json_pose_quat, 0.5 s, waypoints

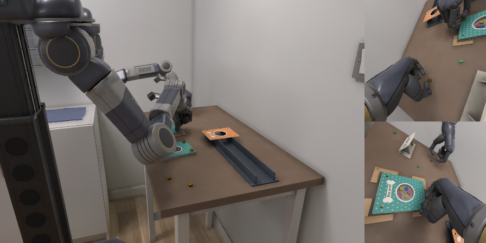R 421 128 12, 1 1 -100, 46 89 1, 4, tips 17 34 102, 18 62 108, 7 44 73, -10 40 66, -21 39 59. L 496 342 25, 0 0 -100, -64 77 0, 10, tips 17 -29 107, 17 -65 108, 6 -43 74, -10 -40 66, -21 -39 60. Base. Camera 166 -839 416, 25 90 -34, 96 -27 -1
{"right": {"position": [0.421, 0.128, 0.012], "rotation": [0.003, 0.238, 0.971, 0.005], "gripper": 0.004, "thumb": [0.017, 0.034, 0.102], "index": [0.018, 0.062, 0.108], "middle": [0.007, 0.044, 0.073], "ring": [-0.010, 0.040, 0.066], "little": [-0.021, 0.039, 0.059]}, "left": {"position": [0.496, 0.342, 0.025], "rotation": [0.002, -0.343, 0.939, 0.000], "gripper": 0.010, "thumb": [0.017, -0.029, 0.107], "index": [0.017, -0.065, 0.108], "middle": [0.006, -0.043, 0.074], "ring": [-0.010, -0.040, 0.066], "little": [-0.021, -0.039, 0.060]}, "base": [0.000, 0.000, 0.000]}

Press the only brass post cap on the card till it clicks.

{"right": {"position": [0.421, 0.128, 0.008], "rotation": [0.001, 0.238, 0.971, 0.002], "gripper": 0.009, "thumb": [0.017, 0.029, 0.110], "index": [0.017, 0.062, 0.108]}, "left": {"position": [0.498, 0.342, 0.023], "rotation": [0.001, -0.343, 0.939, 0.000], "little": [-0.020, -0.039, 0.059]}}
